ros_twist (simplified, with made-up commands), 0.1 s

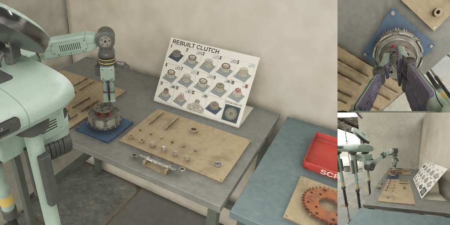R 575 85 129, 0 0 -100, -72 -69 0, 10. Base. Camera -301 -855 856, 68 50 -53, 61 -79 3

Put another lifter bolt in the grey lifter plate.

twist: {linear: {x: -0.001, y: -0.001, z: -0.029}, angular: {x: 0.00, y: 0.00, z: 0.00}}
gripper: {position: 0.008}
cmd_vel: {linear: {x: 0.000, y: 0.000}, angular: {z: 0.00}}
